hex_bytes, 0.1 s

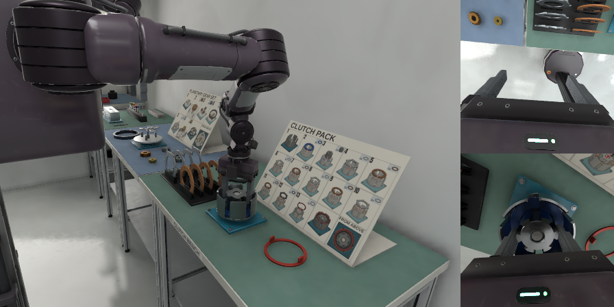R 35 421 811, 0 100 0, 89 0 -45, 68. L -314 163 1048, 0 100 0, 54 0 -84, 110. Base. Camera 495, 1 33 94, 100 -3 0

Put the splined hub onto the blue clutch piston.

80080080080080080032A8057FC7FE8008008005D1800800800
